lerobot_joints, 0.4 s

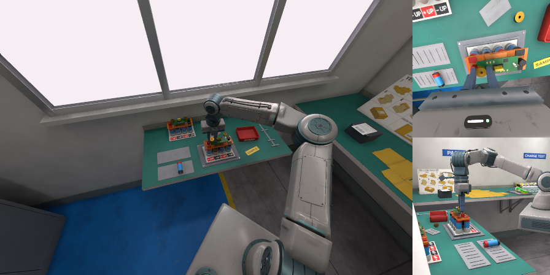R joints -4 69 85 94 -68 83 -126, 404 417 125, -1 1 -100, 68 -73 -1, 23. Torso joints 487. Base. Head 32 50. Camera -11 192 694, 55 34 -76, 53 -85 0
{"j1.pos": -4.2, "j2.pos": 68.5, "j3.pos": 85.0, "j4.pos": 94.5, "j5.pos": -68.4, "j6.pos": 83.2, "j7.pos": -126.2, "grip.pos": 21, "t1.pos": 486.7, "forward.pos": 0.0, "left.pos": 0.0, "turn_left.pos": 0.0, "pan.pos": 32.2, "tilt.pos": 49.8}

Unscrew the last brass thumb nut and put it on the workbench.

{"j1.pos": -3.7, "j2.pos": 70.5, "j3.pos": 87.2, "j4.pos": 94.8, "j5.pos": -70.2, "j6.pos": 84.9, "j7.pos": -145.8, "grip.pos": 35, "t1.pos": 487.5, "forward.pos": 0.0, "left.pos": 0.0, "turn_left.pos": 0.0, "pan.pos": 32.2, "tilt.pos": 49.8}
